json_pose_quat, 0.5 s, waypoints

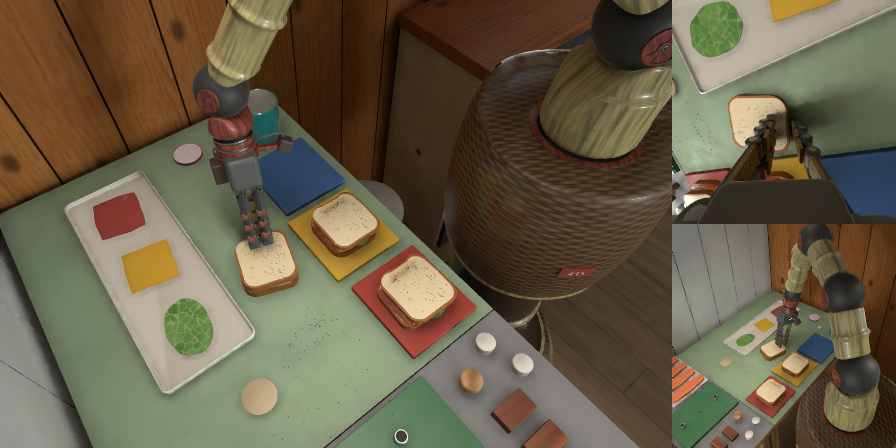R 97 -571 42, 24 8 -97, -92 -31 -25, 26. Base. Camera 616 -441 759, -59 2 -80, 4 100 0
{"arm": {"position": [0.097, -0.571, 0.042], "rotation": [0.103, -0.804, 0.580, -0.076], "gripper": 0.026}, "base": [0.000, 0.000, 0.000]}

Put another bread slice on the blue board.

{"arm": {"position": [0.097, -0.571, 0.036], "rotation": [0.102, -0.805, 0.580, -0.077], "gripper": 0.006}}
